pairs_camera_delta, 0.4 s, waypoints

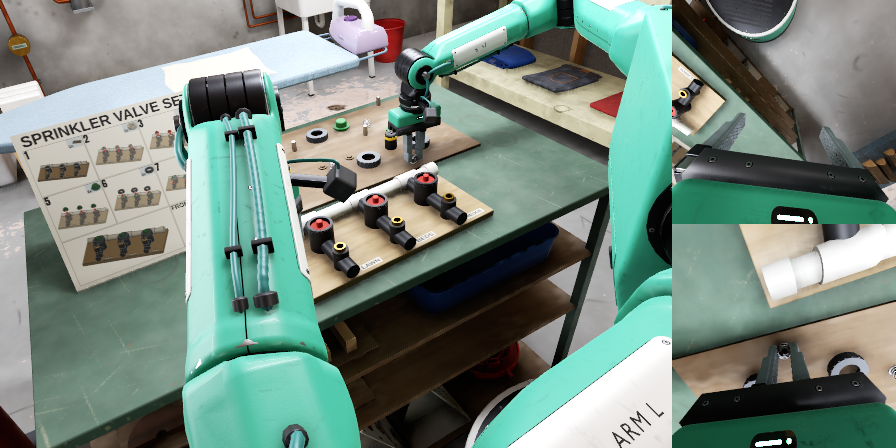R 184 -163 1181, 7 79 61, -91 30 -27, 18. L -71 71 559, 9 79 60, -37 59 -72, 110. Base. Camera 629, -8 -79 -61

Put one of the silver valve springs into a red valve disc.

R: position x=-4 y=-34 z=-43 grip=-8 | L: position x=+0 y=+0 z=+0 rotation rx=+0.0 ry=+0.0 rz=+0.0
